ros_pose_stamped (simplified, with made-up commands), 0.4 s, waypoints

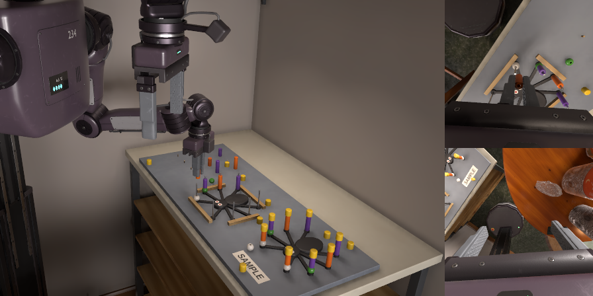R 454 -234 497, 0 0 -100, 0 -100 0, 110. L 354 316 120, 0 1 -100, 24 97 0, 12. Base. Camera 694 -865 745, -20 89 -40, 97 24 4
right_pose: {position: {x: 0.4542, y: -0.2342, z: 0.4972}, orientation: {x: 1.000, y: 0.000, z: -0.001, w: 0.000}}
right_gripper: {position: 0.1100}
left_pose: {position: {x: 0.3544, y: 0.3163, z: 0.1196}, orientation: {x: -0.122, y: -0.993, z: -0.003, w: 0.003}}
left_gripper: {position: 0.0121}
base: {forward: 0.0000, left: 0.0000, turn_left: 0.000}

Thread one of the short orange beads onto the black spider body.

right_pose: {position: {x: 0.4540, y: -0.2339, z: 0.4974}, orientation: {x: 1.000, y: 0.000, z: -0.001, w: 0.000}}
left_pose: {position: {x: 0.3575, y: 0.3074, z: 0.1131}, orientation: {x: -0.122, y: -0.993, z: -0.001, w: 0.001}}
left_gripper: {position: 0.0003}
